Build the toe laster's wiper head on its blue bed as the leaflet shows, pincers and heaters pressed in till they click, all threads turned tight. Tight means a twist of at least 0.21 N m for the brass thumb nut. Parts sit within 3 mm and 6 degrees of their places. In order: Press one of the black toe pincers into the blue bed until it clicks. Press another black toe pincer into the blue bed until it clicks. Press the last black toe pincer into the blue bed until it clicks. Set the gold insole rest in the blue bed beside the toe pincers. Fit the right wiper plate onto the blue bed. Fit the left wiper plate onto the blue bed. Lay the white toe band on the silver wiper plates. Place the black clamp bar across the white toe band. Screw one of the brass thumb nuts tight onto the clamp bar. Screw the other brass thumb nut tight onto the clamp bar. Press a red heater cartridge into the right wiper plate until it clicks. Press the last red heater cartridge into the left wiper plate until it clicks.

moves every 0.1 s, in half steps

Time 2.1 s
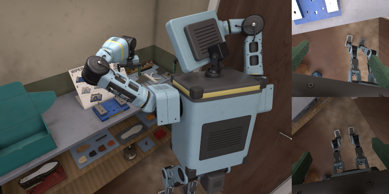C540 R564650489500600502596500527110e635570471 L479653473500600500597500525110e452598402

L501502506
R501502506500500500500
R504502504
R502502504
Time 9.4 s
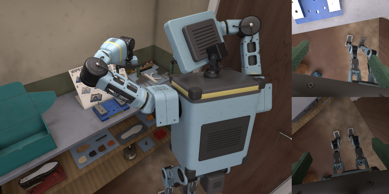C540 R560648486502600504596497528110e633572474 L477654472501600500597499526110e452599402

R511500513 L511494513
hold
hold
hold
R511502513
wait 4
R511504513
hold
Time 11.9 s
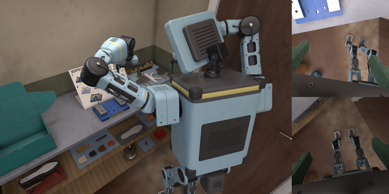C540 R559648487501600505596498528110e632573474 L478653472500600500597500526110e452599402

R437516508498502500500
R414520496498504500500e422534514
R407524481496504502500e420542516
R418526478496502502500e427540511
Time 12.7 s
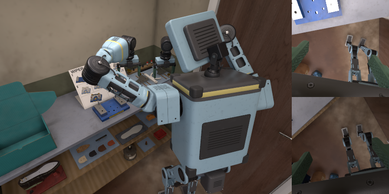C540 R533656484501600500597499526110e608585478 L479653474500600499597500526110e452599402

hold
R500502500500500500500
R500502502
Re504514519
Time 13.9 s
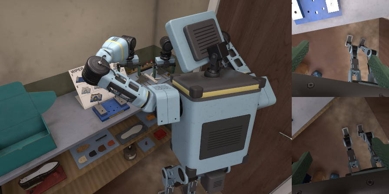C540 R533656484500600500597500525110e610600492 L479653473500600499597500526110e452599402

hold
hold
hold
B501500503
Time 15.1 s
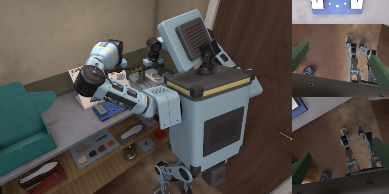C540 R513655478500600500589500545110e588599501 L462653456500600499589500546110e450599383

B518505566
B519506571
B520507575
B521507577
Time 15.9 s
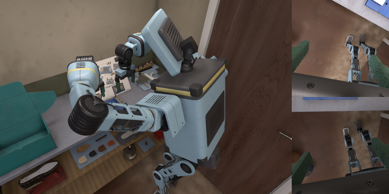C540 R474655451500600500559500580110e532599506 L438653409501600500559500581110e460599338

B522507582
B522507581
B522507579
B521507575
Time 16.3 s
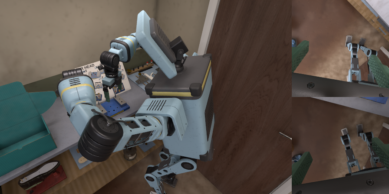C540 R460655431500600500538500592110e503599497 L435653381501600500538500593110e474599318

B519506571
B518506567
B517505561
B515505556
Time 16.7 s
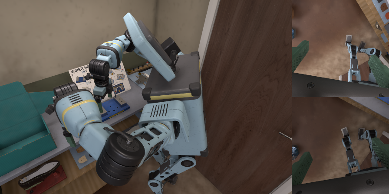C540 R452655412500600500519500598110e480599485 L438653358501600500519500598110e489599304

B513504549
B512503542
B510503535
B508502528
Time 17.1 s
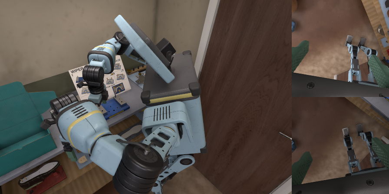C540 R449655400500600500507500600110e467599475 L442653345501600500507500600110e500599296

B505502520
B503501512
R502500500
hold
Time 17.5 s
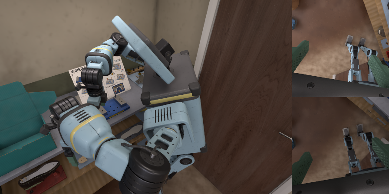C540 R449656397500600500504500600110e464599472 L443653341501600500504500600110e504599294

hold
hold
hold
R506504539500504500460
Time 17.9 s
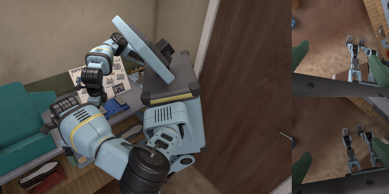C540 R449656397500600500504500600110e464599472 L443653341501600500504500600110e503599294

R514508580502510500460
R516508602502512502460e502484599
R520510606502512502460e512480600
R519510608502512500460
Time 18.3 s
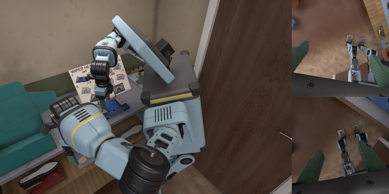C540 R453658419498600501513499599056e464596491 L443653342501600500504500600110e504599294

R519510608502512500462
R519512608504512500500
R519512608504512500500e533500598
R519510608502512500500e541504598
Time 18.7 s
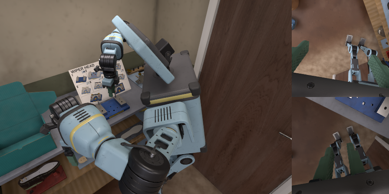C540 R457660443497600503522498598025e470596514 L443653341501600500504500600110e504599294

R519508608502512502500e545512599
R517510608504512502500e548520599
R517510608504512500500e557522596
R519512608502514500500
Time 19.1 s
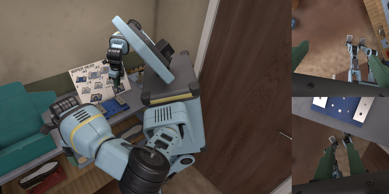C540 R461663466496600504531497595025e481600535 L443653341501600500504500600110e503599294

R517508608502514502500
R519510608504512502500
R519510608504512502500
R517510608504512502500e587558573
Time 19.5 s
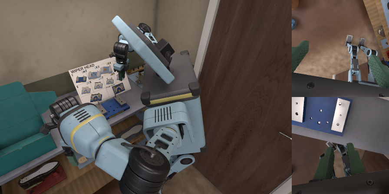C540 R466665490495600506540497591025e497611555 L443653341501600500504500600110e504599294

R517510608502512500500e592562563
R517510608502512500500
R517510608504512502500
R517510610504512502500
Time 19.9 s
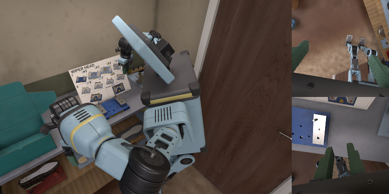C540 R470668513494600507548497588025e518627567 L443653341501600500504500600110e504599294

R517510610504512502500
R515512610504512502500
R515514610502512502500
R513518610502512502500e572552499
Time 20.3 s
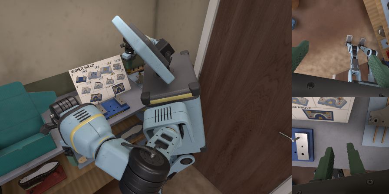C540 R474671536493599508556498583025e535644570 L443653341501600500504500600110e504599294

R511522610504512502500e569536495
R509526609504512502500e565516494
R507530609504512502500e559508492
R506534607504512502500e547506493
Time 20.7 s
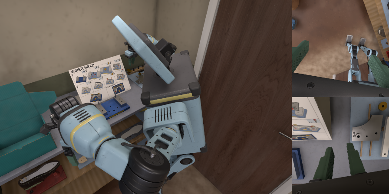C540 R476677560492599510563498577025e550650568 L443653341501600500504500600110e503599294

R502540605502512504500
R500546604502512504500
R498548602504512502500
R496550600504510502500
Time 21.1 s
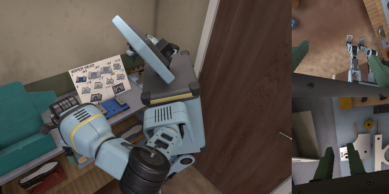C540 R477687581491599511570498571025e556650567 L443653341501600500504500600110e504599294

R494554600502510504500e496504504
R494556598502510504500e487504505
R495558596504510502500e481496506
R495566588504510502500e477492508
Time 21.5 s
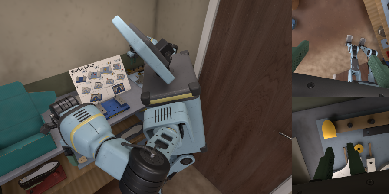C540 R476700602490599512575499566025e554650567 L443653341501600500504500600110e504599294

R495576576502508502500e473496505 Le500502498
R495578550502506502500e476500504
R495568528
R499542512
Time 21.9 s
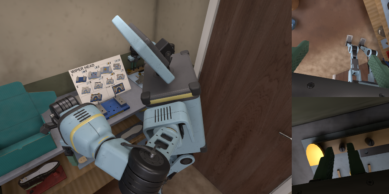C540 R476715611490599513578500563025e549650569 L443653342501600500504500600110e503599294

hold
hold
hold
R504510498502500502500
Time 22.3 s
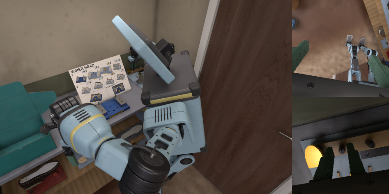C540 R475716611489599513577500563025e548650569 L443653341501600500504500600110e503599294

R506522497
R504528498
R500524502
R498514502
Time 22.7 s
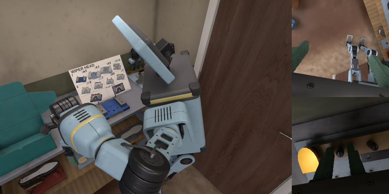C540 R476721611489598514578500563025e549650569 L443653341501600500504500600110e503599294

hold
R500500500
R502500500500502500475
hold
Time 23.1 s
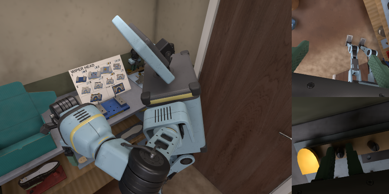C540 R476722611489598514578500563014e549650569 L443653341501600500504500600110e503599294

hold
hold
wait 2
R498484500
R498466500
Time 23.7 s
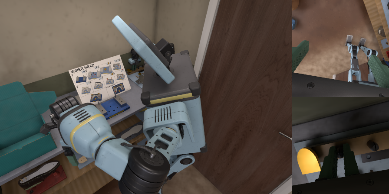C540 R476720611489598514578500562013e549650569 L443653341501600500504500600110e503599294

R500442498
R505426490
R517420470e535512491
R529426447500500500500
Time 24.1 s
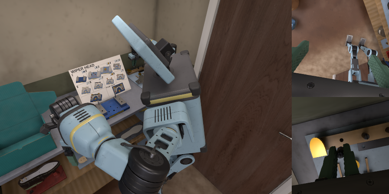C540 R478706608488598514578500563013e554650567 L443653341501600500504500600110e503599294

R541450426
R547476410
R540492399e557520475
R529500394e544518478
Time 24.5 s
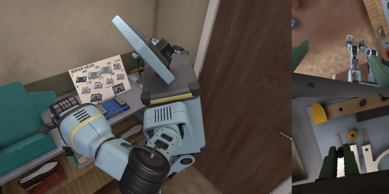C540 R487698589488598515578500562013e567654563 L443653341501600500504500600110e503599294

R509502392e523510488
R493502391e504504498
R477502391e483496510
R466504394e458486520
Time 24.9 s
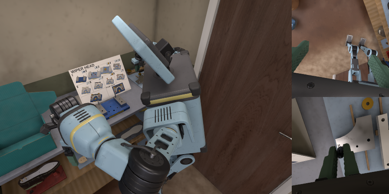C540 R486698566488598515578500562013e568655562 L443653341501600500504500600110e503599294

R456502397e439484528
R450502399
R447500402
R447502404
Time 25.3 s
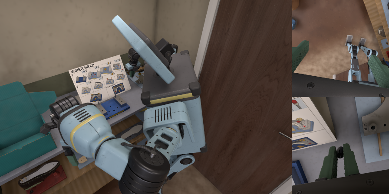C540 R477698547489598515578499562013e552650568 L443653341501600500504500600110e503599294

R445502404
R443500404498500500500
R445500406
R445500406
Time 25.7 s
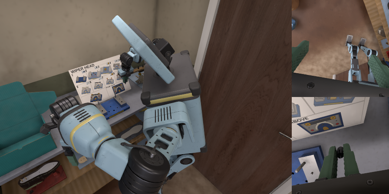C540 R463699524489598515578499562013e524641570 L443653341501600500504500600110e503599294

R445500406e372460471
R445500406e374460457
R443498406e379466446
R445502406e387476439
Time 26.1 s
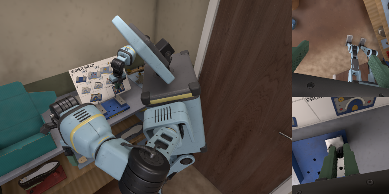C540 R451699504489598514578500562013e496633561 L443653341501600500504500600110e503599294

R445508406
R449520411
R461548432
R476576459
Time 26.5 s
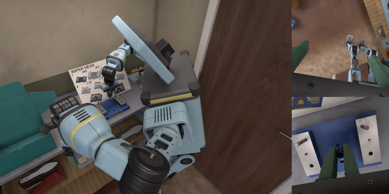C540 R440704485489598514578499562013e476633546 L443653341501600500504500600110e503599294

R490584483e472536475
R498574496e485530486
R500544502
hold
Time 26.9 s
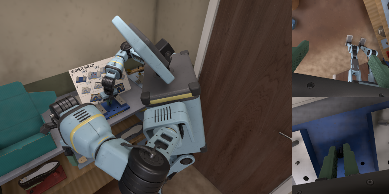C540 R439719483489598514578500562013e472640542 L443653342501600500504500600110e503599294

R500500502500500500500
hold
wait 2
R506498497
R509498493500498500500
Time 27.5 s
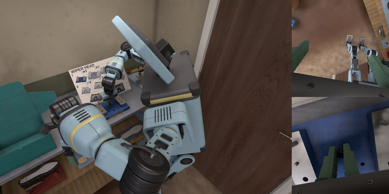C540 R439719483489598514578500562013e472640543 L443653341501600500504500600110e503599294

R507502495
R502508498
R500516500
R500522500
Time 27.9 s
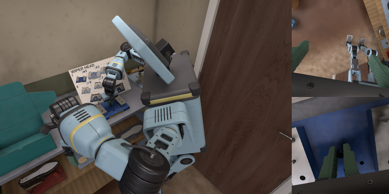C540 R440720482489598514578500563013e472641542 L443653341501600500504500600110e503599294

R502520500
R502516500
R500516500
R500518500
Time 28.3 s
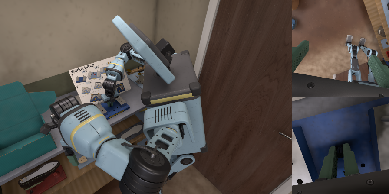C540 R440722482488598514578500563013e471642542 L443653341501600500504500600110e503599294

R500514500
R500508500
R500502500
R500494500
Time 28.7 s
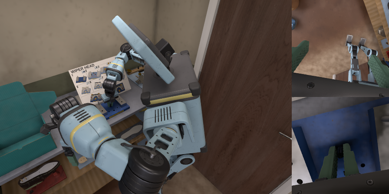C540 R440722482489598514578500563013e471642542 L443653341501600500504500600110e503599294

hold
R500492500
hold
hold
R500496500
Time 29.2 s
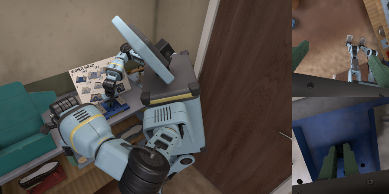C540 R440722482489598514578500563013e471642542 L443653341501600500504500600110e503599294

R500498500500500500510
hold
hold
hold
hold
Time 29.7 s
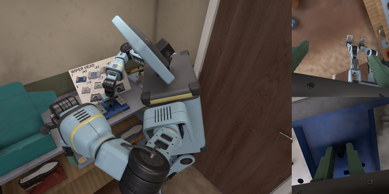C540 R440722482489598514578500563023e472642542 L443653341501600500504500600110e503599294

hold
hold
R500472500
R502442502500500500503e509464509
R511420515
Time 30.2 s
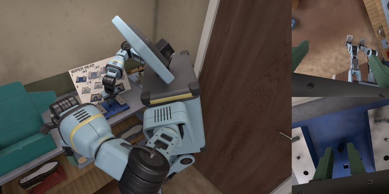C540 R440714483488598514578500563026e473638543 L443653341501600500504500600110e503599294

R523418534500500498500
R536438558498500498500
R547462577498500498500
R556484586498500496500
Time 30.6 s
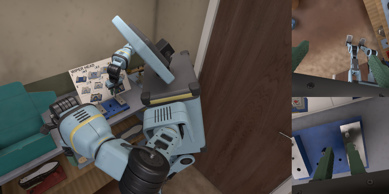C540 R449702496489599512577500563026e486634555 L443653341501600500504500600110e503599294

R558496588496500496500
R558500588
R556500588498502498500
R556500588498502498500
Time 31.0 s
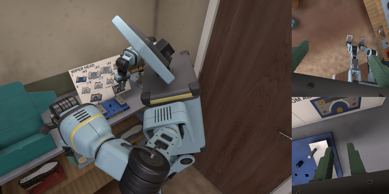C540 R462702515491599510578500563026e512639567 L443653341501600500504500600110e503599294

R558500588498500498500
R558500588498500498500
R558500588498500496500e625536496
R556500588498500496500e618540488
